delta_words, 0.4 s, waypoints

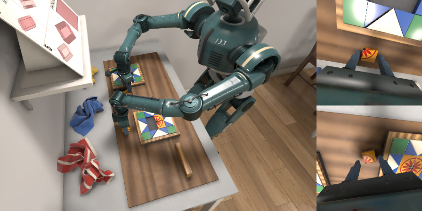R -185 786 785, 0 100 0, -57 0 82, 53. L -172 813 534, 0 100 0, 26 0 -97, 53. Base. Camera 842, -1 77 64, 100 1 0

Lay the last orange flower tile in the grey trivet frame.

R down 1 cw 1 L up 1 tipaway 0 close 20 B500500500
